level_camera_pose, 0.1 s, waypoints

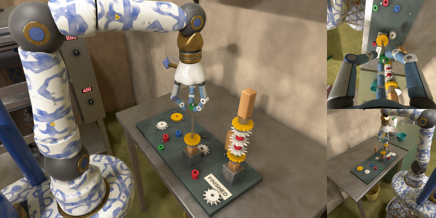R 63 384 549, 2 100 1, 96 -2 28, 23, tips 0 -19 145, 17 8 145, -19 9 145. Base. Camera 661, -3 58 81, 100 5 0
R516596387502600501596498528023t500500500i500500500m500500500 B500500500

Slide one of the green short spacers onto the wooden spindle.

R516603387502600501596498528009i496499499m503500499 B501500500
